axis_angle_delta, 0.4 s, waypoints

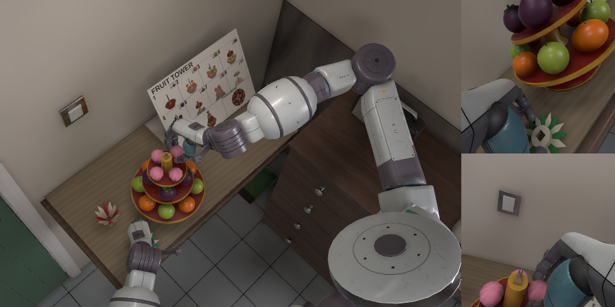R 719 15 303, 14 27 -95, 98 -17 10, 31, tips 21 31 153, 30 83 155, 5 82 154. L 638 232 31, -1 0 -100, -93 37 1, 29, tips 24 -24 133, 24 -92 135, 8 -54 93. Base. Camera 193 463 1577, 28 -39 -88, -70 -71 9

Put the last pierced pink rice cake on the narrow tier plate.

right position: 0.0 0.0 -3.1; rotation: 0.82 -0.09 -0.56 0.1; gripper: 1.7; thumb: 0.2 1.7 -0.4; index: 0.0 -1.2 -0.3; middle: 0.1 -0.4 -0.1
left position: -0.1 0.0 -1.2; rotation: 0.22 -0.98 0.01 0.1; thumb: 0.0 0.0 0.0; index: 0.0 0.0 0.0; middle: 0.0 0.0 0.0
base: 0.0 0.0 0.0
